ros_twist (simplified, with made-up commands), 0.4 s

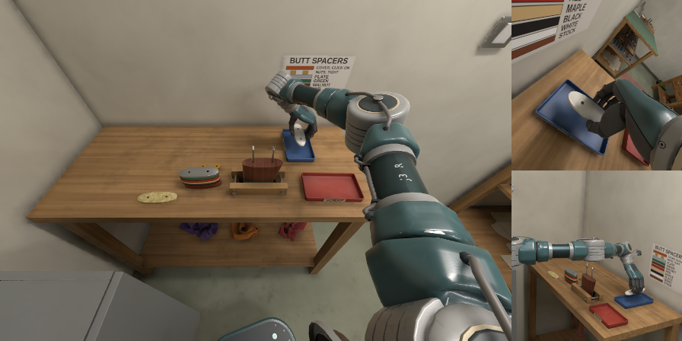R 673 -375 893, 1 1 -100, -20 -98 -1, 38, tips 15 20 124, 21 74 125, 4 73 125, -13 69 121, -28 69 109. Base. Head -18 48. Camera 140 -19 1364, 63 -21 -75, -30 -95 1

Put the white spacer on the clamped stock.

twist: {linear: {x: -0.021, y: 0.025, z: 0.210}, angular: {x: -0.03, y: 0.01, z: 0.92}}
gripper: {position: 0.024}
thumb: {thumb_x: 0.000, thumb_y: 0.000, thumb_z: 0.000}
index: {index_x: 0.000, index_y: 0.000, index_z: 0.000}
middle: {middle_x: 0.000, middle_y: 0.000, middle_z: 0.000}
ring: {ring_x: 0.000, ring_y: 0.000, ring_z: 0.000}
little: {little_x: 0.000, little_y: 0.000, little_z: 0.000}
cmd_vel: {linear: {x: 0.000, y: 0.000}, angular: {z: 0.000}}
head: {pan: 0.00, tilt: 0.00}
